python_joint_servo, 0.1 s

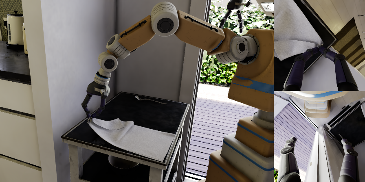R joints 156 -18 -129 53 67 103 -151, 281 45 1110, 0 0 -100, 0 100 0, 126, tips 0 -74 146, 0 74 147. L joints -17 118 -36 75 -30 22 5, 249 777 766, 8 27 -96, -2 96 27, 0, tips 0 8 146, 0 -8 146. Torso joints 346. Camera -581 973 1182, 85 -41 -34, -42 -91 5
right.servo_j([2.718, -0.318, -2.255, 0.921, 1.174, 1.793, -2.638])
right.gripper.move(0.126)
right.move_thumb(0.000, -0.074, 0.146)
right.move_index(0.000, 0.074, 0.147)
left.servo_j([-0.303, 2.053, -0.627, 1.307, -0.519, 0.384, 0.082])
left.gripper.move(0.000)
left.move_thumb(0.000, 0.008, 0.146)
left.move_index(0.000, -0.008, 0.146)
torso.move(0.346)

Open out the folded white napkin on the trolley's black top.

right.servo_j([2.717, -0.318, -2.253, 0.920, 1.172, 1.794, -2.640])
left.servo_j([-0.461, 1.953, -0.522, 1.186, -0.459, 0.296, 0.052])
left.move_thumb(0.000, -0.001, 0.142)
left.move_index(0.000, 0.006, 0.141)
